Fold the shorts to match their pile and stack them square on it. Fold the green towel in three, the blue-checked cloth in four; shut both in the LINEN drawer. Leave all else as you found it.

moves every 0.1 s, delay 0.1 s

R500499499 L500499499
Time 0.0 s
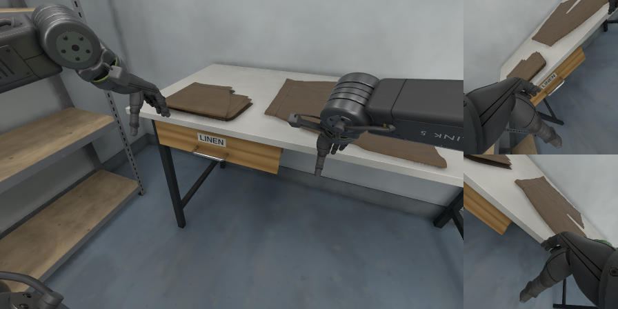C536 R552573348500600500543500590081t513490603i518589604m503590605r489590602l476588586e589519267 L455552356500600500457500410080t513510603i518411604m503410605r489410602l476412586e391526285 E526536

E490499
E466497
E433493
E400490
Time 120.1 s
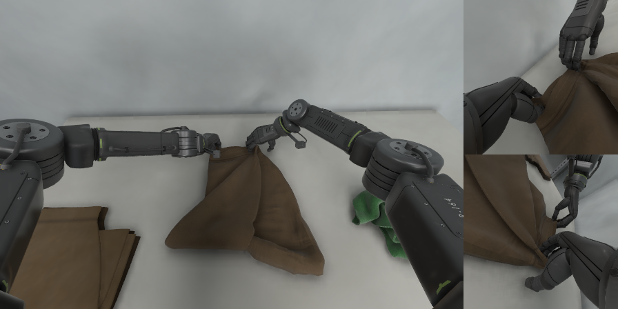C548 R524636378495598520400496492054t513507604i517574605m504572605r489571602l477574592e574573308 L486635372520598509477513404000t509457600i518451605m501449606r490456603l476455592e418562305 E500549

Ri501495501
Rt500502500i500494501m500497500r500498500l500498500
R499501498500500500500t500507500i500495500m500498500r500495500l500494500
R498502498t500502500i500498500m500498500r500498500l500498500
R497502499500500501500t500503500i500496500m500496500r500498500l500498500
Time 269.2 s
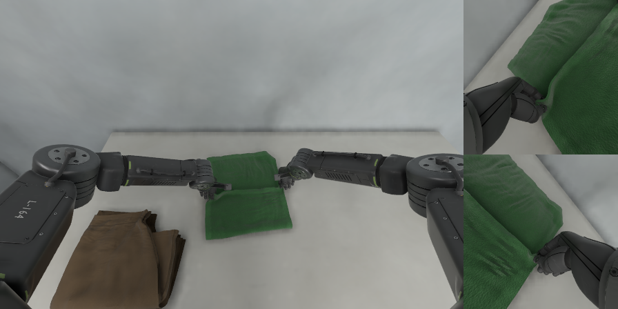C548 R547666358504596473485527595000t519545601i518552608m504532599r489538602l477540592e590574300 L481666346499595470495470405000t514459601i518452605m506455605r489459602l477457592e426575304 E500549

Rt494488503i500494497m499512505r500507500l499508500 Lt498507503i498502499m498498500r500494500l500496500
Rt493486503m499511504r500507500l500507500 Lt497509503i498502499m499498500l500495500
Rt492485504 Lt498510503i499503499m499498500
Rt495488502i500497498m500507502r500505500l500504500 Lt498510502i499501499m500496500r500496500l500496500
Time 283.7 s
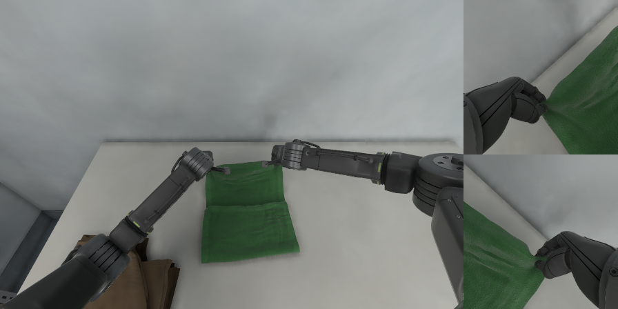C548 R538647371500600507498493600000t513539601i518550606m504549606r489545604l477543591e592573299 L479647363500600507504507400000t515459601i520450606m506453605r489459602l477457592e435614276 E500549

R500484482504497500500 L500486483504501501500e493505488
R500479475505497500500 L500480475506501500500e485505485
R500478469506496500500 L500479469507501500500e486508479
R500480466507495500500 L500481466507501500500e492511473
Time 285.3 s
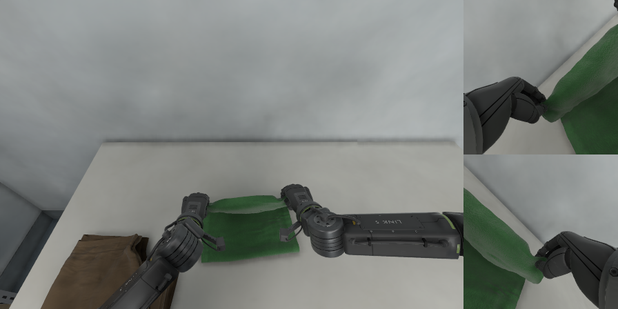C548 R540639330495594534485465593000t512540601i518551606m502549606r489544603l477543591e614576277 L479640323501594535497535406000t515459601i520449606m506453605r489459602l477457592e423623233 E500549

R502526469506497501500 L499525470505502500500e490492469
R502528472506497501500 L500527473505502499500
R502529476505498501500 L500527478505502499500
R502527482504499501500r500497499e494515495 L500526483504501499500
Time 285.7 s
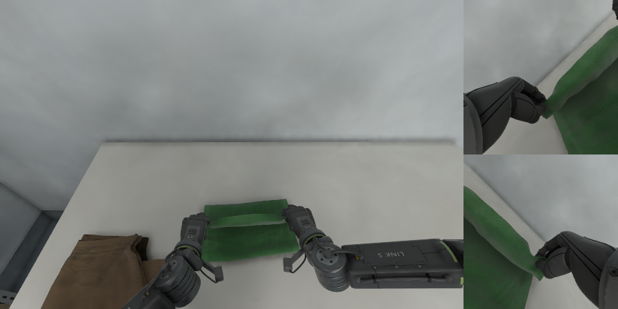C548 R541648319492591541483458589000t512540601i518551606m502549606r489544603l477543591e614582272 L480648313503591542494542409000t515459601i520449606m506453605r489459602l477457592e420620222 E500549

R501523487 L499522487503501500500
R500518491502500500500 L499517491502500500500
R500512494 L499511495
R500506497 L500506497501500500500
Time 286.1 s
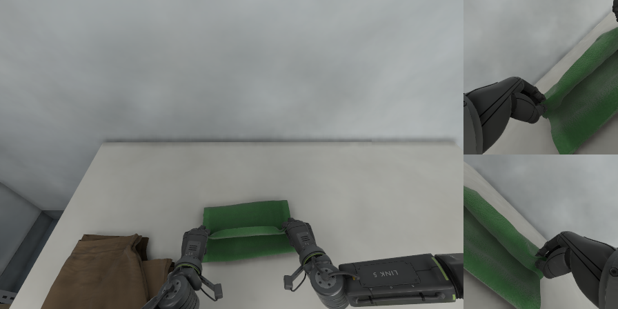C548 R541657313491589545482454587000t512540601i518551606m502549606r489544604l477543591e612587270 L480657307504589546493546411000t515459601i520449606m506453605r489459602l477457592e421619216 E500549

hold
L499500499
hold
hold
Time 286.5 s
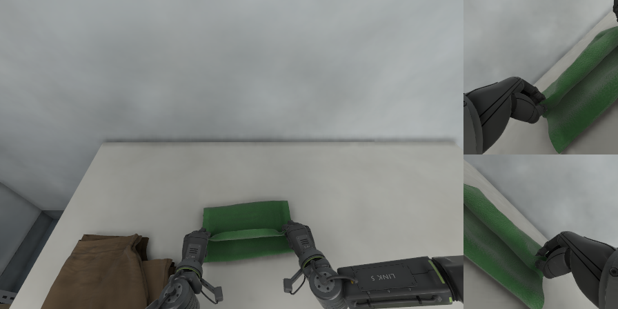C548 R541659312491589546482454587000t512540601i518551606m502549606r489544604l477543591e612588270 L480659307504588547493547412000t515459601i520449606m506453605r489459602l477457592e421619215 E500549

hold
hold
R499499500 L499499500
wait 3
R500500499499500500500t506529480 L500500499499500500500t503472481i496526487
R500500499498500500500t504520488i499480491m502490495r501500499l499502501 L500500499497500500500t501481489i496520491m498509495r500497500l499498500
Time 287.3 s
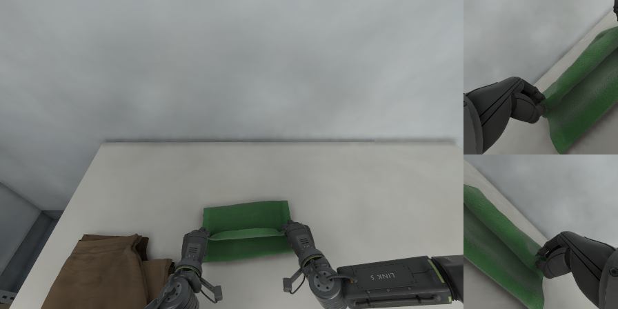C548 R541659313491589545482454587000t512540601i518551606m502549606r489544604l477543591e612588270 L480659307504588547493547412000t515459601i520449606m506453605r489459602l477457592e421619215 E500549

R500500500495500499500t502503499i500491497m502497498r501504499l499506501 L500499500495500500500t499499500i497509497m498503498r500493500l500495500
R500499500493500498500t501490503i500498499m502501499r501507499l500507500 L499499500493500501500t497510504i496503499m498498500r500493500l500492500
R499499500492500498500t500486504i500501499m501504499r500508499l500506500 L499499500492500501500t496516504i495498499m498495500r500492500l500491500
R499499499492500498500t500487503i499499499m500501499r500504499l501504500 L499500499492500501500i496502498m499497499r500496500l500496500
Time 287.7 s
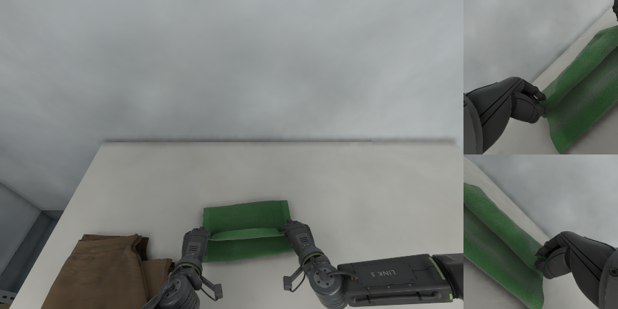C548 R541659313492591541482458589001t513537602i518552606m503550606r489548603l476548592e612587270 L480659307504591542493542410000t515461602i520448607m504452606r489454602l477452592e421620217 E500549

R499500497492500499500t500487501i500504499m500505499r500505500l500507500 L500500497492500500500t498516501i497497498m499492499r500493500l500494500
R500499496493500499500t500496500i500502500m500502500r500502500l500504500 L500500496493500501500t499505500i498500499m500495500r500498500l500498500
R500499496494500499500t500497499i500505500m500505500r500504500l500506500 L500500495494500501500t500504500i499496499m500490501r500494500l500494500
R500499495495500499500t500499500r500503500 L500500495495500501500t501500500i499498499m501491501
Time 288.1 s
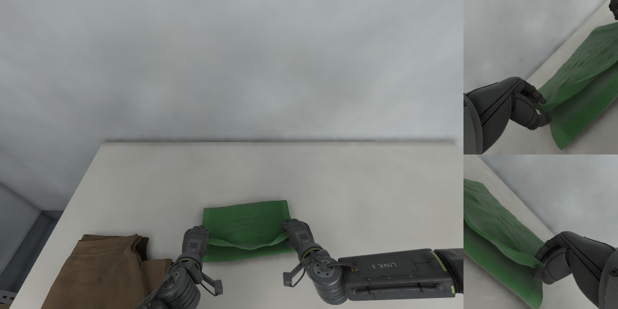C548 R541659312493594533481466592018t513523605i518553605m503553605r489554602l477554592e613585271 L480659306503594534492534406018t512478605i517445605m503448604r489447602l477446592e420620219 E500549

R500500495i500503500r500503500l500504500 L500499496496500500500t501501500i499498499m501491501r500496500l500496500
R500500496498500499500r500502500 L500499496m501493501l500498500
Rl500501500 Li500503499
R500499498499500500500 L500500498i500505500
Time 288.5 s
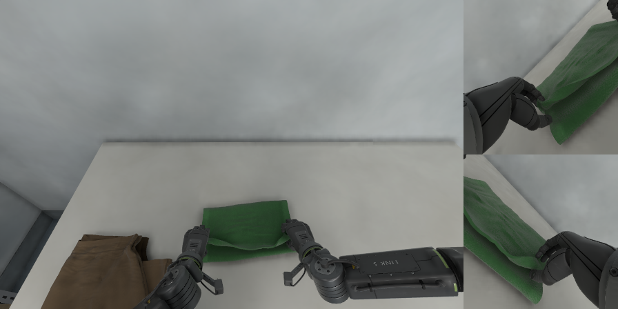C548 R542660310494596528481472594024t513521605i518557605m503557605r489558602l477560592e613585271 L480659305502596528492528404027t513479605i517438605m503441604r489442602l477441592e420620220 E500549

Li500506500m501497502
Li500507500
Li499507499m501498502
Lm500499501
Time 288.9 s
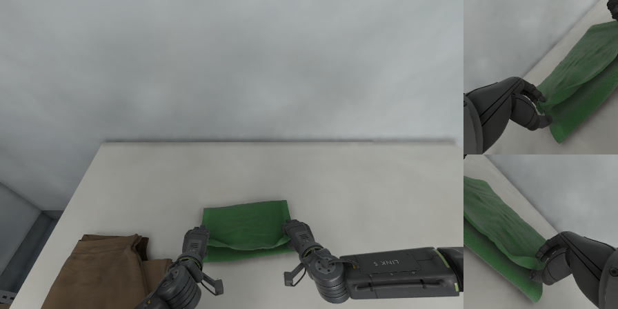C548 R542659310494596527481473594024t513521605i518557605m503557605r489558602l477560592e613584271 L480660305502596528492528404027t513479605i518439606m503440605r489442602l477441592e420620220 E500549

Li499505499
Lm500499501
B496500500
Li500504499m501499500 B484500500
L499499498500500500500 B472500500
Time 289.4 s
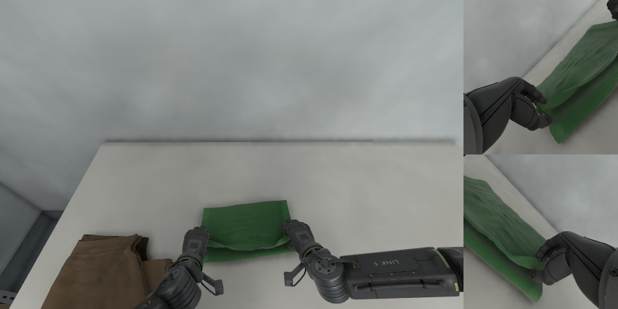C548 R542660310494596527481473594024t513521605i518557605m503557605r489558602l477560592e613584271 L480660304502596528492528404024t513479605i517443605m503441606r489442602l477441592e420620219 E500549

R499498495 Lm501500500 B469500500
Li499502499 B479500500
hold
Li500499500
